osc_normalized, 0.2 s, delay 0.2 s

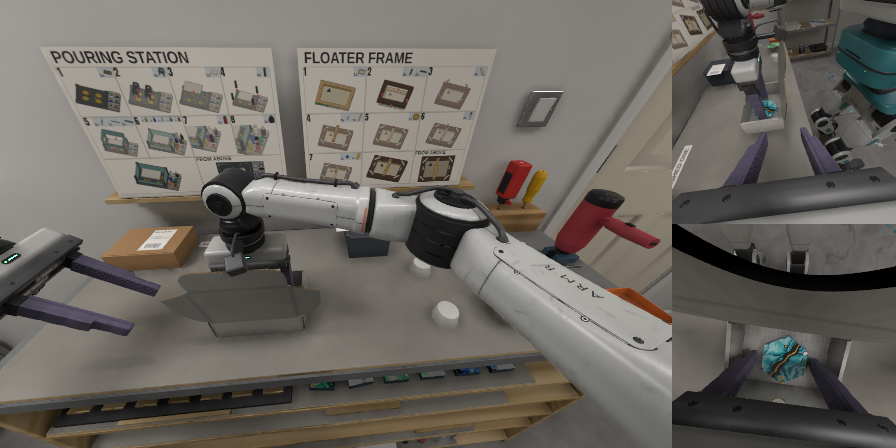R 477 73 877, 0 0 -100, 12 99 0, 98. L 437 257 967, -9 -76 -64, -99 12 0, 60. Base. Head -12 35. Camera 156 -18 1291, 80 -16 -58, -20 -98 0

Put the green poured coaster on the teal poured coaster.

[-0.020, -0.183, 0.132, 0.003, 0.011, -0.020, -0.62, 0.000, 0.000, 0.000, 0.000, 0.000, 0.000, 0.06, 0.000, 0.000, 0.000, 0.000, 0.000]
